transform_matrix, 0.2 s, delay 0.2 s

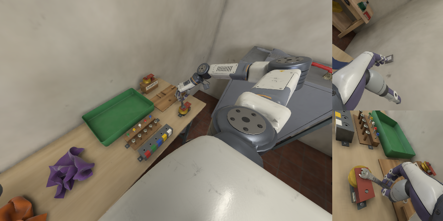R 389 -518 67, 4 5 -100, 66 75 7, 8, tips 15 34 124, 24 58 125, 6 57 125, -10 43 56, -22 42 51. L 469 481 591, 98 19 9, 16 -94 29, 96, tips 15 12 123, 21 -106 124, 4 -106 125, -13 -107 122, -28 -104 102. Base. Head -47 51. Camera 103 -56 594, 43 -47 -77, -73 -68 0
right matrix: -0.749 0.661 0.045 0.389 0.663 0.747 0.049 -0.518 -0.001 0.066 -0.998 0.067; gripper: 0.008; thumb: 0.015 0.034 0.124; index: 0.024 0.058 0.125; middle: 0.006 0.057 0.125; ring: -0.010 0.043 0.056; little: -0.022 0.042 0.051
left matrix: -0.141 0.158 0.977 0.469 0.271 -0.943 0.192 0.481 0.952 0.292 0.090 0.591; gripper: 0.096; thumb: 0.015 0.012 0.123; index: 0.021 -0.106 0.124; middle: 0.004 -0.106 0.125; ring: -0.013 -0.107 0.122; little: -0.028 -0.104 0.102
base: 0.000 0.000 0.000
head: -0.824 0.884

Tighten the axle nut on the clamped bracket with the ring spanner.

right matrix: -0.572 0.818 0.055 0.375 0.820 0.571 0.038 -0.530 0.000 0.066 -0.998 0.067; gripper: 0.000; thumb: 0.017 0.050 0.118; index: 0.022 0.051 0.122; middle: 0.005 0.047 0.120; little: -0.021 0.041 0.051
left matrix: -0.142 0.158 0.977 0.468 0.271 -0.943 0.192 0.480 0.952 0.292 0.091 0.592
